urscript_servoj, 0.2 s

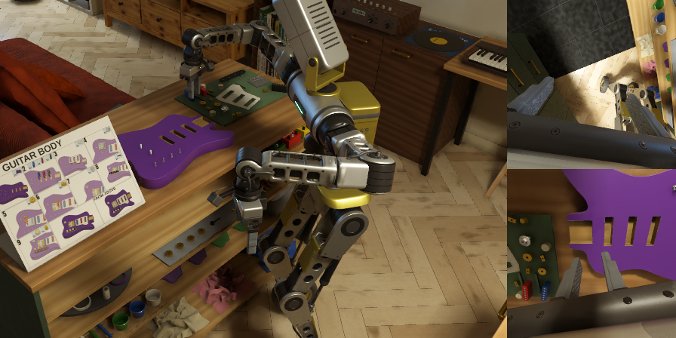R joints 115 81 -105 108 -83 98 -111, 375 -403 173, 0 0 -100, 67 74 0, 31. L joints -15 111 23 99 111 -93 17, 379 432 236, 0 0 -100, 0 -100 0, 110. Torso joints 424. Base. Camera 648 1440 1189, -22 -78 -59, -97 24 4
servoj([2.0022, 1.4159, -1.8321, 1.8795, -1.4564, 1.7055, -1.9415]) # right
rq_move(183) # right
servoj([-0.2670, 1.9439, 0.3942, 1.7306, 1.9434, -1.6145, 0.2918]) # left
rq_move(0) # left
set_torso([0.424])
set_base([0.000, 0.000, 0.0000])

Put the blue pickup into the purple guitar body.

servoj([1.9628, 1.4921, -1.8312, 1.7907, -1.5111, 1.6885, -2.0102]) # right
servoj([-0.2656, 1.9432, 0.3937, 1.7317, 1.9424, -1.6153, 0.2922]) # left
set_base([0.000, 0.000, 0.0001])
